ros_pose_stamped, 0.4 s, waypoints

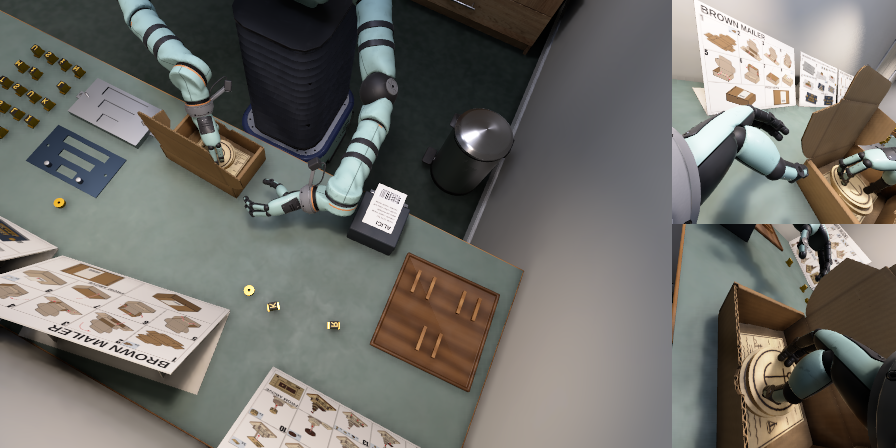R 593 80 41, 0 0 -100, 75 66 0, 39, tips 12 13 105, 18 65 105, 4 66 105. L 673 253 123, -21 -88 -42, -97 23 0, 49, tips 13 -9 105, 18 -70 105, 3 -70 106. Base. Camera 990 531 1022, -34 -9 -93, -44 89 8
right_pose: {position: {x: 0.5931, y: 0.0802, z: 0.0408}, orientation: {x: 0.412, y: 0.911, z: 0.002, w: 0.001}}
right_gripper: {position: 0.0394}
right_thumb: {thumb_x: 0.0123, thumb_y: 0.0132, thumb_z: 0.1045}
right_index: {index_x: 0.0178, index_y: 0.0648, index_z: 0.1055}
right_middle: {middle_x: 0.0037, middle_y: 0.0655, middle_z: 0.1053}
left_pose: {position: {x: 0.6729, y: 0.2526, z: 0.1226}, orientation: {x: 0.522, y: -0.662, z: 0.333, w: 0.423}}
left_gripper: {position: 0.0486}
left_thumb: {thumb_x: 0.0131, thumb_y: -0.0088, thumb_z: 0.1050}
left_index: {index_x: 0.0178, index_y: -0.0697, index_z: 0.1053}
left_middle: {middle_x: 0.0034, middle_y: -0.0703, middle_z: 0.1055}
base: {forward: 0.0000, left: 0.0000, turn_left: 0.000}

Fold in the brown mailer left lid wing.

right_pose: {position: {x: 0.5932, y: 0.0792, z: 0.0288}, orientation: {x: 0.413, y: 0.911, z: 0.001, w: 0.001}}
right_gripper: {position: 0.0401}
right_thumb: {thumb_x: 0.0125, thumb_y: 0.0132, thumb_z: 0.1051}
right_index: {index_x: 0.0181, index_y: 0.0660, index_z: 0.1059}
right_middle: {middle_x: 0.0030, middle_y: 0.0662, middle_z: 0.1055}
left_pose: {position: {x: 0.6483, y: 0.2208, z: 0.1260}, orientation: {x: 0.523, y: -0.661, z: 0.332, w: 0.424}}
left_gripper: {position: 0.0491}
left_thumb: {thumb_x: 0.0131, thumb_y: -0.0086, thumb_z: 0.1050}
left_index: {index_x: 0.0178, index_y: -0.0699, index_z: 0.1059}
left_middle: {middle_x: 0.0034, middle_y: -0.0701, middle_z: 0.1055}
base: {forward: -0.0001, left: -0.0001, turn_left: 0.000}
